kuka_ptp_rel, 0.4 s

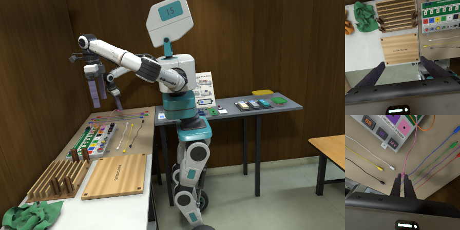R joints 99 46 -109 91 92 -91 12, 473 -321 926, -12 -21 -97, 52 -85 12, 11. L joints 137 62 -108 91 -67 113 -149, 409 379 1188, 0 0 -100, 0 -100 0, 128. Torso joints 382. Base. Camera 100 1493 1481, -1 -94 -34, -99 5 -10

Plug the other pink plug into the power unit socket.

R: PTP_REL {A1 -2.71, A2 12.16, A3 6.03, A4 14.84, A5 -14.39, A6 24.81, A7 13.70}
R: GRIP(5.6)
L: PTP_REL {A1 0.00, A2 0.00, A3 0.00, A4 0.05, A5 0.01, A6 -0.02, A7 0.05}
